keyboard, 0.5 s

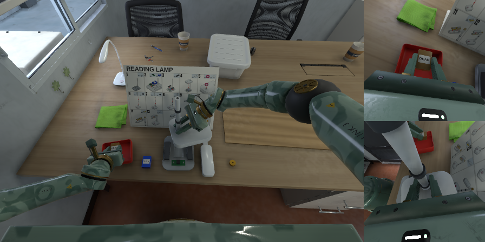R -16 555 367, -76 61 -20, -26 -1 97, 25. L -289 616 302, -12 64 76, 99 -1 17, 35. Base. Head 0 54. Camera 680, 0 81 59, 100 0 0

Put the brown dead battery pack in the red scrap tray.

R> x25 L> a3 f28 s2 x8
